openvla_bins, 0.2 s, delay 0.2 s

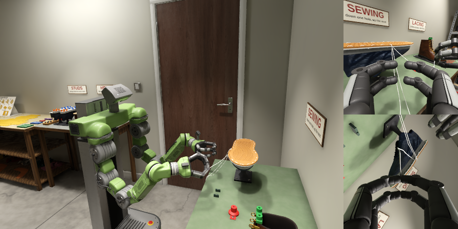R 173 235 995, 99 -10 14, -15 -86 48, 0, tips 18 -6 130, 18 6 131, -18 5 131, -18 -6 131. L 223 206 1148, 55 18 -81, -83 17 -53, 12, tips 18 14 131, 18 -14 131, -18 -14 131, -18 13 131. Base. Camera 1444, -5 -97 -24

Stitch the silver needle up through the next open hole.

137 119 144 74 124 113 0 128 128 128 128 128 128 128 128 128 128 128 128 119 144 123 129 110 123 23 128 128 128 128 128 128 128 128 128 128 128 128 128 128 128
